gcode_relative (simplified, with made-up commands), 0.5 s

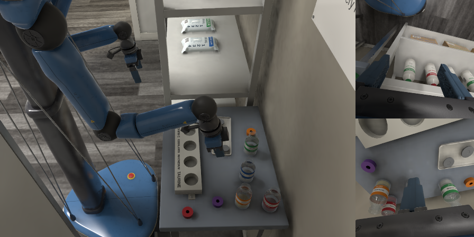R 527 -268 115, 26 -3 -97, 12 99 0, 0. L 223 229 93, 15 0 -99, 0 100 0, 94. Base. Camera 389 -888 962, 0 68 -73, 100 -5 -4

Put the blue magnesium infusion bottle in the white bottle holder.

T1 G91 G1 X50.1 Y-17.6 Z20.8 A-0.3 B0.0 C0.0 S40.0
